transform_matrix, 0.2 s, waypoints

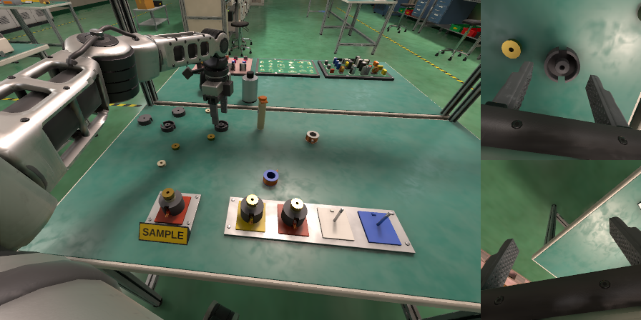R 250 -420 281, 0 1 -100, 20 98 1, 110. L 604 324 54, 0 0 -100, 99 11 0, 65. Base. Head 24 45. Camera 115 33 402, 65 29 -70, 41 -91 0
right matrix: -0.980 0.198 0.002 0.250 0.198 0.980 0.006 -0.420 -0.001 0.006 -1.000 0.281; gripper: 0.110
left matrix: -0.105 0.994 -0.005 0.604 0.994 0.105 0.000 0.324 0.001 -0.005 -1.000 0.054; gripper: 0.065
base: 0.000 0.000 0.000
head: 0.417 0.779

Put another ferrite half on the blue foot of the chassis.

right matrix: -0.980 0.198 0.002 0.250 0.198 0.980 0.006 -0.420 -0.001 0.007 -1.000 0.281
left matrix: -0.100 0.995 0.000 0.606 0.995 0.100 0.003 0.322 0.003 0.000 -1.000 0.054
head: 0.415 0.778
